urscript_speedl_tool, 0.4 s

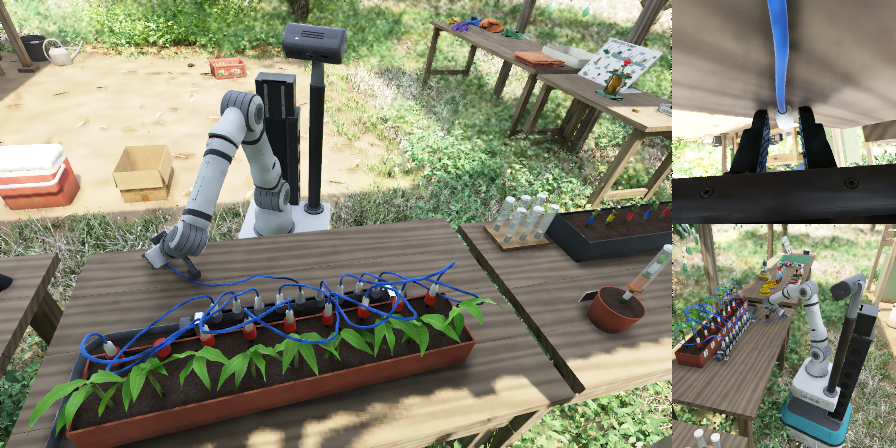R -456 709 678, -67 65 37, -49 -1 -87, 23. Base. Camera 726, 4 64 77, 100 -6 0

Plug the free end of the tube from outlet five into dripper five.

speedl(in_tool([0.005, 0.000, 0.009, 0.00, 0.00, 0.00]), a=5)
rq_move(254)
set_base([0.000, 0.000, 0.000])
